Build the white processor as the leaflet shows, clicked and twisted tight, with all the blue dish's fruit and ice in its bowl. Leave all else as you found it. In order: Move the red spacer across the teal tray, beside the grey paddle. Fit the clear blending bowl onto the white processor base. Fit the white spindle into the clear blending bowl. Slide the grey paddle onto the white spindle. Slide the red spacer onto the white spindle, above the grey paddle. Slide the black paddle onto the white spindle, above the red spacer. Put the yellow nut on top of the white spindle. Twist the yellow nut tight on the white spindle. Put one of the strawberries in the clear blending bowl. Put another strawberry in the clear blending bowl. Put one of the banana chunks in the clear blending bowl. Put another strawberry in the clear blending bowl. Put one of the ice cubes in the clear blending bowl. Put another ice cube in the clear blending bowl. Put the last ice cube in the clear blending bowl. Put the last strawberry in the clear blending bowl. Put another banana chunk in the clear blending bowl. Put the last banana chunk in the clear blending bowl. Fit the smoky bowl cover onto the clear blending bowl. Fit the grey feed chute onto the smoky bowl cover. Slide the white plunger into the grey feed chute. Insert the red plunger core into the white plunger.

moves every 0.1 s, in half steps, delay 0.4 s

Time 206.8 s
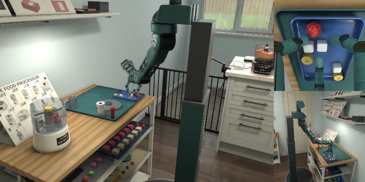C520 R496666679500600500419500441049t500467652i529517652m472516652e510611609

hold
R500500500
Rt500505500i496498500m504498500
hold
Rt500505500i496498500m504498500
Rt500505500i496498500m504498500
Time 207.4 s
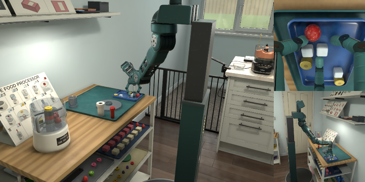C520 R496668679500600500419500441049t500467652i529517652m472516652e510611609

Rt500505500i496498500m504498500
Rt500505500i496498500m504498500
Rt500505500i496498500m504498500
Rt500505500i496498500m504498500
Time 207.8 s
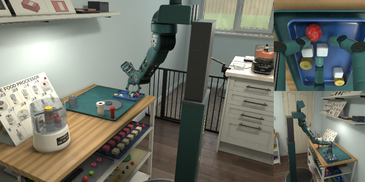C520 R496668679500600500419500441038t500473652i524514652m476514652e510611609

Rt500505500i496498500m504498500
Rt500505500i496498500m504497500
Rt500505500i501500500m500500499
Rt500505500m500500499
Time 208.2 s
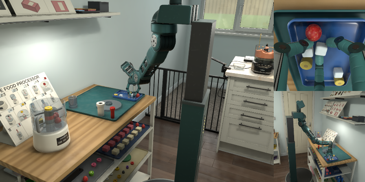C520 R496668679500600500419500441027t500480652i520511652m481511652e510611609

Rt500502499i495497498m505497498
Rt500504497i489494496m510494496
Rt500507495i485491493m514492493
Rt500508496i485491493m515492493
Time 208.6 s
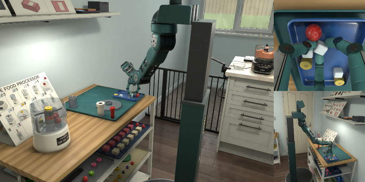C520 R496668679500600500419500441023t500486653i520511653m481511652e510611609

R500488500t500506497
R499466499t500503499
R486446485500494500500
R465436462501486501500
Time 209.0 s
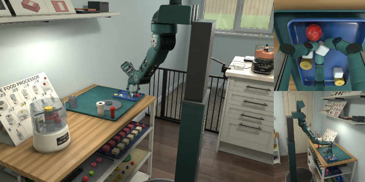C520 R496668679500600500419500441017t500490650i518510652m483510652e510611609

R445440437501478501500i485492492
R428450419503470500500t500501499i485492492
R420456410503466500500i485492492m515492492
R419458409501464501500i485493492m515493492
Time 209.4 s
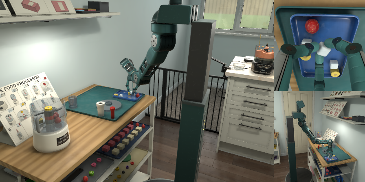C520 R493658675499600501422500437016t500491649i517510652m483510652e509612606

R420458410501464501500t500501500i485493492m515493492
R420456410503464503500i484493492m515493492
R419458409503462503500i484493492m515493492
R419458409501462501500i484493492m516493492
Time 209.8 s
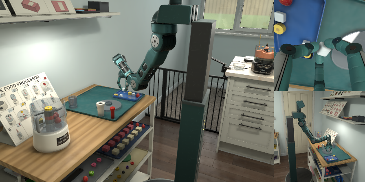C520 R476647657498600504440502420016t500491649i517510652m483510652e504617595

R419456409501462501500i484493492m516493492
R419456412503462503500i484493492m516493492
R420458410501462504500i484494492m516493492
R420456410501462504500i484494492m516493492
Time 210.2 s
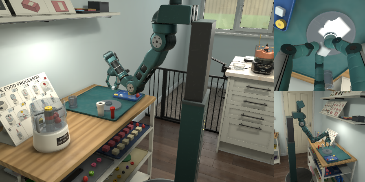C520 R458638638496600506464504407016t500491650i517510652m483510652e498618585

R420456410503462503500t500501500i484494492m516494492
R420458410503462503500t499500500i483494492m516494492
R420458410503462503500i483494492m516494492
R420456410503464503500i483494492m517494492
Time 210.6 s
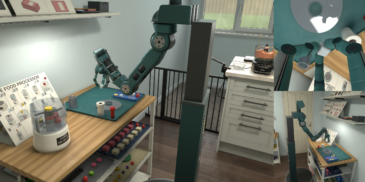C520 R440628619492599506492506400016t500491650i517510652m483510652e489616578

R423456408503466503500i483494492m517494492
R429460402501466501500i483494492m517494492
R438462397500468500500i483494492m517494492
R444464391500474500500i483494492m517494492
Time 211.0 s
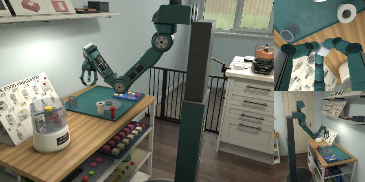C520 R422619599489599507520509402016t500490650i517510652m483510652e478610569

R451466388500476500500i483494491m517494491
R458470384500478497500i483494491m517494491
R470474381499482496500i483494491m517494491
R477478377499486496500i482494492m517494492
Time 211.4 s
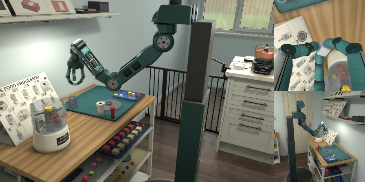C520 R407611577488599505542510410016t500490650i517510652m483510652e469601558

R485482375497490494500i482494492m517494492
R494484375497492494500i482495492m517494492
R502490376496494493500i482494491m517494491
R508498373498496491500t500499500i482495491m517494491
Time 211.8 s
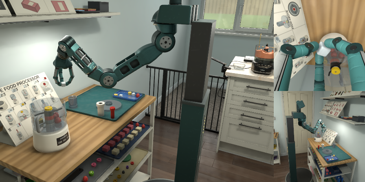C520 R399605551491599504555508417016t500490650i517510652m484509652e463592544

R512520386498498491500i482495491m517494491
R511554408496500493500t500505497i486492493m514492493
R507572439
R503566470t500504498
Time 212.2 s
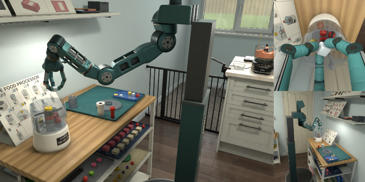C520 R399603524497600502559503419016t500490650i518510652m484509652e462583529

R500546492t500502499
hold
hold
R501500501i485492493
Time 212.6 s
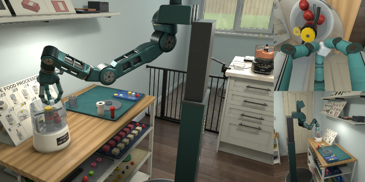C520 R401616509500600501559500419015t500491649i518510652m484509652e465583523

Ri485492493
Rt500501500i492496497m507496497
R499496501t500500499i499500500m501500500
R500494500t500499500i501500500m499500500
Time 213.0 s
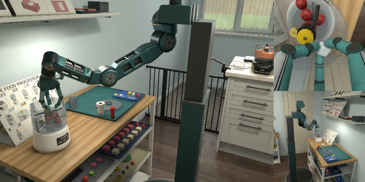C520 R401618509500600500559500419015t500491649i518510652m484509652e466584523

R500494500t500498500i501501499m499501499
R499482501t500497500i501501499m499501499
R498462504t500497500i502501499m498501499
R490446528500502500500t500487502i507504500m493504500
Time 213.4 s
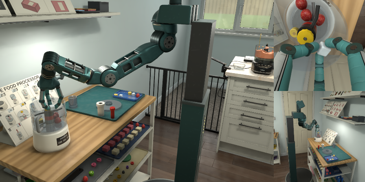C520 R400618509500600500559500419018t500491649i519511653m482510652e466584523

R478440564501506499500t500486503m493504501
R468446595500508497500t500489503i503502501m496502501
R466458613499508499500t500494501i499500500
R471470622500510500500t500497501
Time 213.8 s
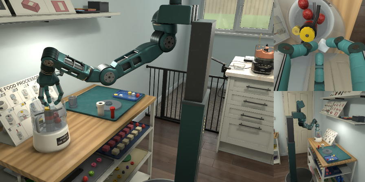C520 R400611511499600500559500419027t500484649i522513652m479512651e464581523

R481476624500510500500
R491482623500510500500
R500488625501512501500
R510496626501512501500
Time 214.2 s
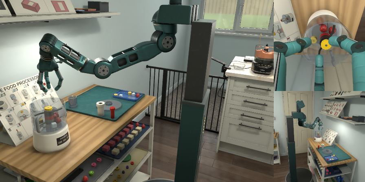C520 R393601535500600500553500415040t500473652i525514652m475514652e457576536

R519504627500510500500
R530512622501510499500
R540520618501512499500
R549526612500512500500
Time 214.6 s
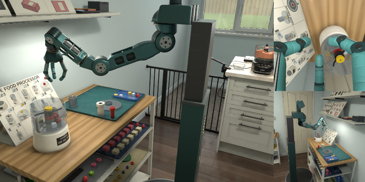C520 R394598562500600500546500411040t500472653i525514652m475514652e455579551

R556532609500510500500
R564536605501510499500
R568540598501510499500
R573544594501510499500
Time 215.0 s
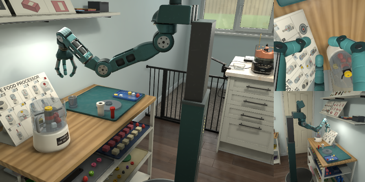C520 R402602587500600499538500408040t500472653i525514652m475514652e459587566

R573544594500510500500
R573544594500510500500
R574544592501510499500
R573546591501510499500
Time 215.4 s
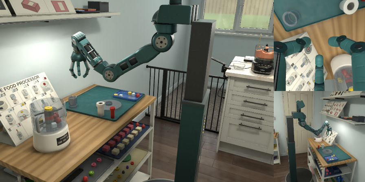C520 R417611609500600500531500405040t500472653i525514652m475514652e469598578

R573546594500510500500
R574544592500510500500
R574544592501510499500
R574544592501510499500
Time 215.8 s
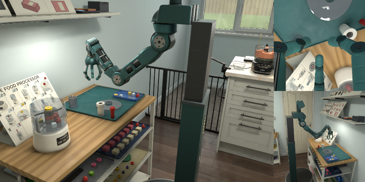C520 R434621629500600500524500403040t500472653i525514652m475514652e481606588

R574544592500510500500
R573544594501510501500
R573544594503510500500
R570550588501508499500
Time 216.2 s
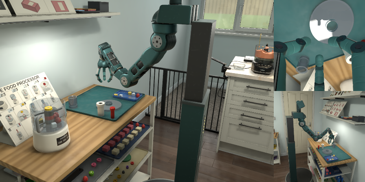C520 R450630649501600499517499401040t500472653i525514652m475514652e493611596

R562560579500508500500
R544564557501506501500
R522560526
R507544507
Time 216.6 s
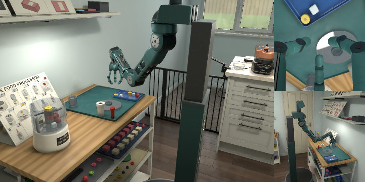C520 R466641669501600499510499400040t500472653i525514652m475514652e502611603

hold
R499502499
hold
hold
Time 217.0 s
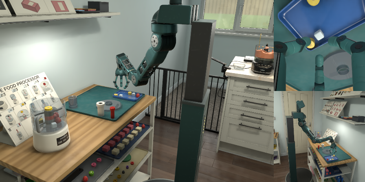C520 R473653676500600499507499400040t500472653i525514652m475514652e507612604

R499520501501502499500t500501500m501499500
R496540501
R497548500
R499546501501500501500
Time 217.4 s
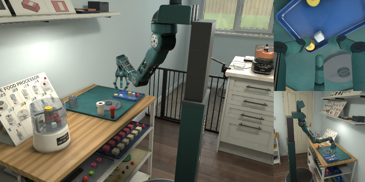C520 R473653676500600500507500400040t500472653i525514652m475514652e507613604

R500540500
R500530500
R500516500
hold
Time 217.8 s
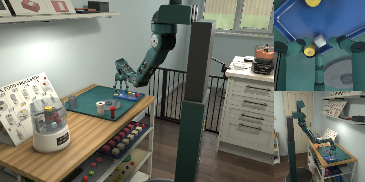C520 R472663677501600500506500400038t500473653i525514652m476514652e507614603

hold
hold
Rt500505500i496498500m504498500
hold
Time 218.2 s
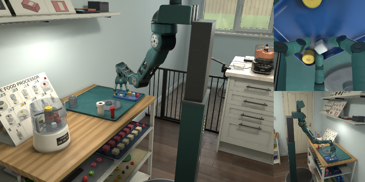C520 R472667677500600501506501400038t500473653i525514652m477513652e507614602

Rt500505500i496498500m504498500
Rt500505500i496498500m504498500
Rt500505500i496498500m504498500
Rt500505500i496498500m504498500
Rt500503498i496498498m504498498
Rt500506497i491495496m510494495
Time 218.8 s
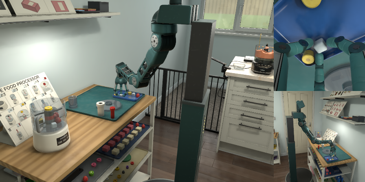C520 R472667677500600501506501400028t500479653i521512652m481511652e507614602

Rt500509495i487492493m514492492
hold
R500488500t500505497i487492493
R500466500t500503499i486492493
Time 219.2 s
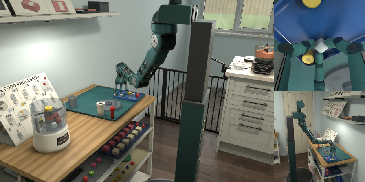C520 R472667677500600501506501400022t500484652i519511652m482510653e507614602

R489442485500498500500
R470428465500492500500m512494494
R453426443499484499500i486493493m512494494
R437430425499478499500m513494494
